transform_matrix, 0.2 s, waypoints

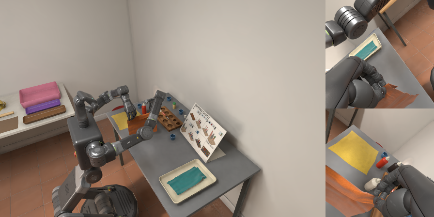R 553 100 282, 0 1 -100, 0 100 1, 0, tips 15 43 122, 21 57 125, 4 56 124, -13 53 122, -28 54 109. L 347 99 283, 0 -2 -100, 0 100 -2, 0, tips 17 -46 122, 21 -59 125, 4 -57 124, -13 -54 122, -27 -55 109. Base. Camera -29 -1149 1281, 39 72 -58, 87 -49 -2
right matrix: -1.000 0.003 0.003 0.553 0.003 1.000 0.013 0.100 -0.003 0.013 -1.000 0.282; gripper: 0.000; thumb: 0.015 0.043 0.122; index: 0.021 0.057 0.125; middle: 0.004 0.056 0.124; ring: -0.013 0.053 0.122; little: -0.028 0.054 0.109
left matrix: -1.000 0.000 0.004 0.347 0.000 1.000 -0.021 0.099 -0.004 -0.021 -1.000 0.283; gripper: 0.000; thumb: 0.017 -0.046 0.122; index: 0.021 -0.059 0.125; middle: 0.004 -0.057 0.124; ring: -0.013 -0.054 0.122; little: -0.027 -0.055 0.109
base: 0.000 0.000 0.000

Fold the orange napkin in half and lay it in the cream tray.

right matrix: -1.000 0.003 0.006 0.553 0.003 1.000 0.013 0.100 -0.006 0.013 -1.000 0.284; thumb: 0.017 0.053 0.118; index: 0.020 0.050 0.122; middle: 0.004 0.054 0.123
left matrix: -1.000 0.000 0.006 0.346 0.000 1.000 -0.021 0.099 -0.006 -0.021 -1.000 0.284; thumb: 0.016 -0.054 0.118; index: 0.021 -0.050 0.122; middle: 0.004 -0.055 0.123
